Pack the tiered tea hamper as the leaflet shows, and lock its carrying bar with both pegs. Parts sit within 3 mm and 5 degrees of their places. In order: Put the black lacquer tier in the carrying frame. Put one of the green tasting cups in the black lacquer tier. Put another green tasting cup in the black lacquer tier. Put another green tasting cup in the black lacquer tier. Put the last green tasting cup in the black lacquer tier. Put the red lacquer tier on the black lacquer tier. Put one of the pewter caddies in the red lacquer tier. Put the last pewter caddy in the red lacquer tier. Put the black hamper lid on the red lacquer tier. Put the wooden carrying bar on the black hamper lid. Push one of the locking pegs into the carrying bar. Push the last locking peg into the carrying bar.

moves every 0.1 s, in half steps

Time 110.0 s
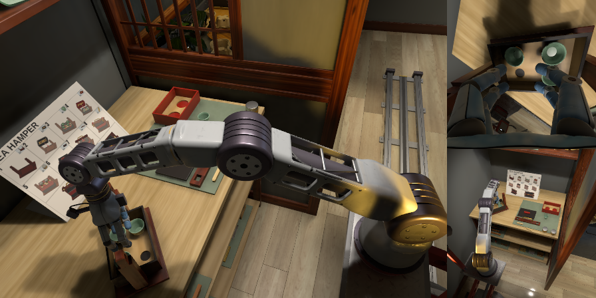C547 R411685351507597479473522594047t518468647i518531647m482532647r482468647e500607354

R550486599500536500500
R550488597498536500500
R548490597500536500500
R548490599500536498500
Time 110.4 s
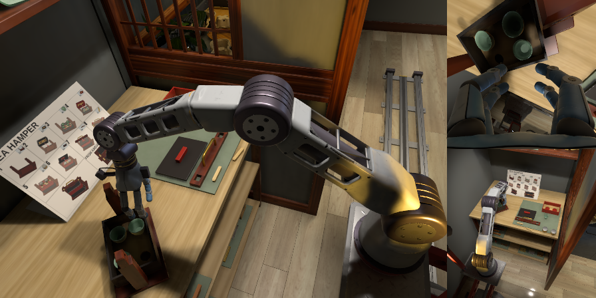C547 R422682372500597477500523597047t518468647i518531647m482532647r482468647e510595365

R548492599500536498500
R546494601500536500500
R544494601500534500500
R540498601500534500500
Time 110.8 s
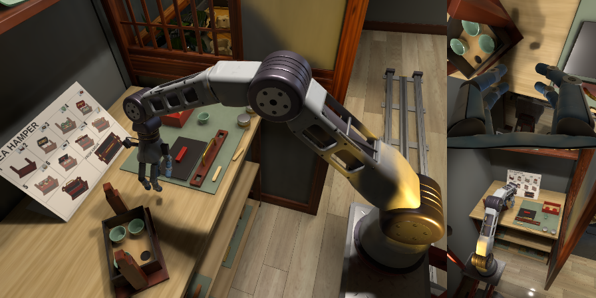C547 R432681394494597477526524594047t518468647i518531647m482532647r482468647e518589375

R538502601500536500500
R536502603502536500500
R536504605502536500500
R534506605500536500500
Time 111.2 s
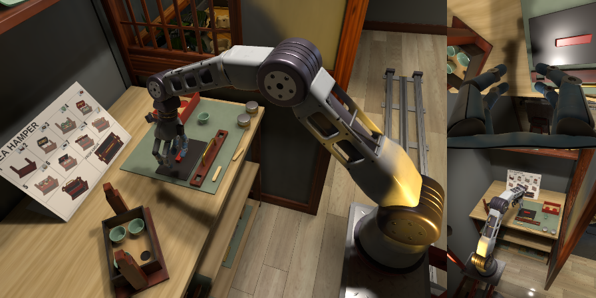C547 R440681417488597480550524583047t518468647i518531647m482532647r482468647e524588384

R530508605500536500500
R528510603500536500500
R528514603500536498500
R528514605502536500500
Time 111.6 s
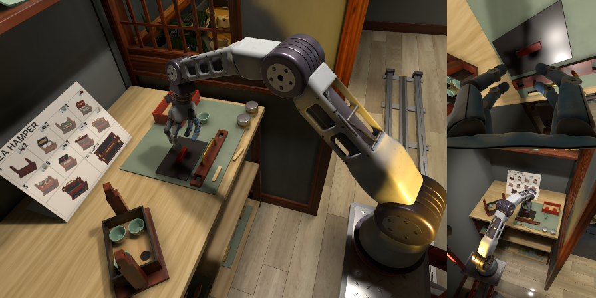C547 R446683440483597483571524566047t518468647i518531647m482532647r482468647e527592395

R526516605502536500500
R524514605500536500500
R522518606500536500500
R524516605502536500500
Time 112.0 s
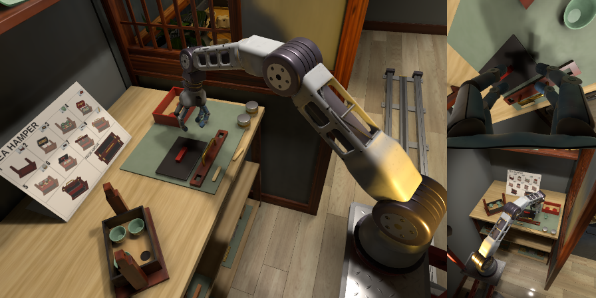C547 R451687463480597488586524545047t518468647i518531647m482532647r482468647e529600406

R524516605502536500500
R524518603500536500500
R522522600500534500500
R518528580502526502500
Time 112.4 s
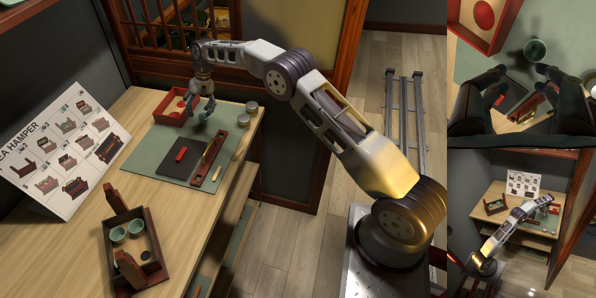C547 R456691486478597494595523520047t518468647i518531647m482532647r482468647e530614418

R511534550502516502500
R504530522500508500500
R500516508
hold
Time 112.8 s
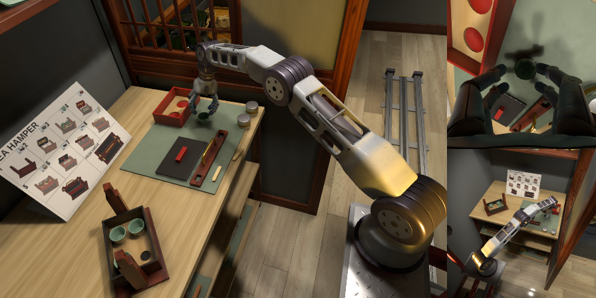C547 R458696493477597496596524513047t518468647i518531647m482532647r482468647e530620422

hold
hold
hold
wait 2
R500520498
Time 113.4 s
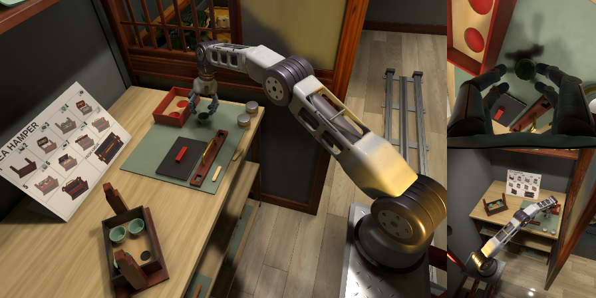C547 R457697493477597496596524513047t518468647i518531647m482532647r482468647e530620422

R498538498
R498544498500502500500
R500536500
R502522500
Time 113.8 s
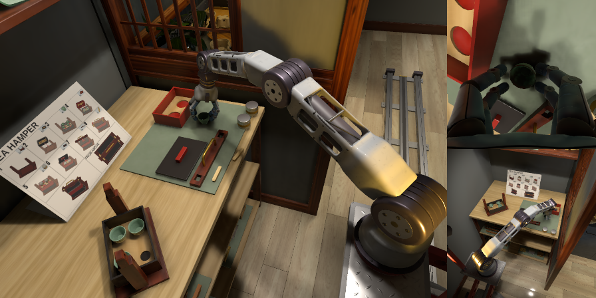C547 R457705493477597496596524512047t518468647i518531647m482532647r482468647e529622422

hold
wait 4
Rt500504500i500496500m500497500r500504500
Rt500506500i500494500m500495500r500505500
Ri500494500m500495500r500505500
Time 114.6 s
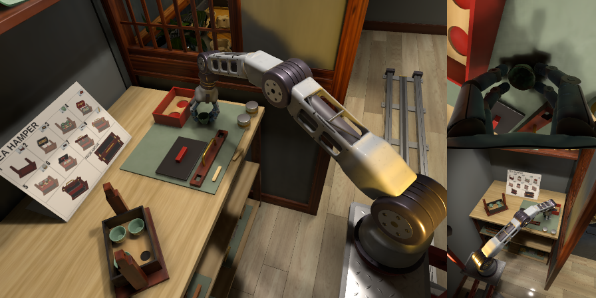C547 R457706493477597496596524512041t518472647i518528647m482530647r482471647e529622423

Rt500506500i500494500m500495500r500505500
Rt500506500i500494500m500495500r500505500
Rt500506499i500494499m500495500r500505500
Rt500500499i500499499m500495500r500505500
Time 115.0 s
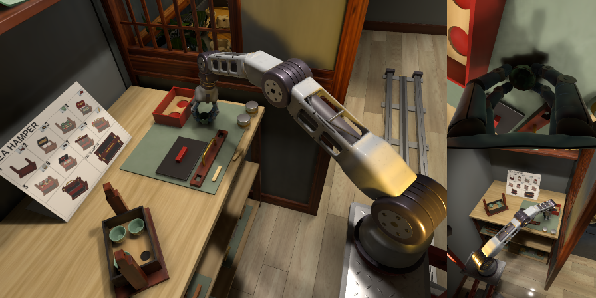C547 R457706493477597496596524512030t518477647i518524647m482525647r482476647e529622423

Rt500504499i500494498m500497499r500504499
Rt500505499i500492498m500495499r500505499
Rt500506499i500493498r500505498
hold
